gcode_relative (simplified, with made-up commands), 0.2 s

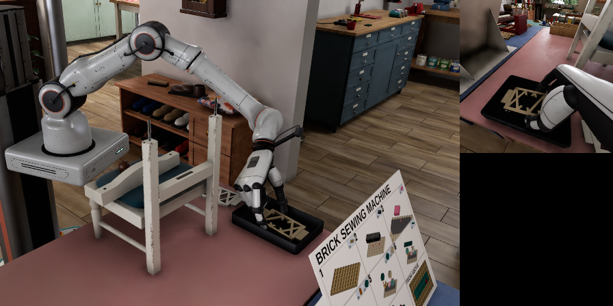R 790 -76 769, 46 -18 -87, -36 -93 0, 49, tips 20 19 176, 21 115 178, 9 64 89, -14 61 79, -31 59 72. Base. Camera 955 -1099 1460, -26 86 -44, 95 31 5

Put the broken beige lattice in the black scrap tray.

G91 G1 X-0.3 Y-0.3 Z-3.8 A0.0 B0.0 C0.0 S34.5
M100 (thumb) -1.0 -15.6 2.0
M100 (index) -0.8 15.6 2.0
